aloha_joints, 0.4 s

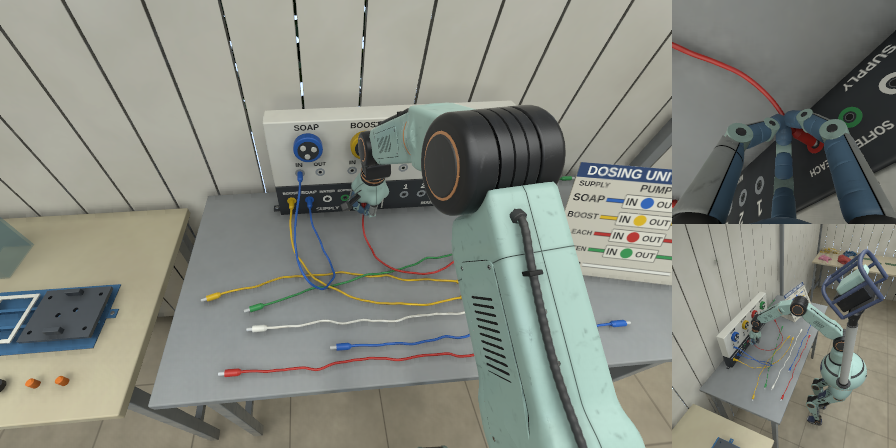R joints -6 42 78 -3 40 -2, 632 58 61, 22 0 -98, 96 17 21, 0, tips 0 -6 147, 10 3 146, -6 3 147. Torso joints 278. Base. Head -6 49. Camera 49 202 676, 66 -7 -75, -10 -99 0
[-0.097, 0.731, 1.366, -0.052, 0.694, -0.040, 0.00, 0.000, -0.006, 0.147, 0.010, 0.003, 0.146, -0.006, 0.003, 0.147, 0.278, 0.000, 0.000, 0.000, -0.102, 0.851]

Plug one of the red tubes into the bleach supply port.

[-0.094, 0.763, 1.295, -0.050, 0.727, -0.044, 0.20, 0.000, 0.019, 0.130, -0.019, -0.011, 0.124, 0.023, -0.014, 0.121, 0.278, 0.000, 0.000, 0.000, -0.103, 0.851]
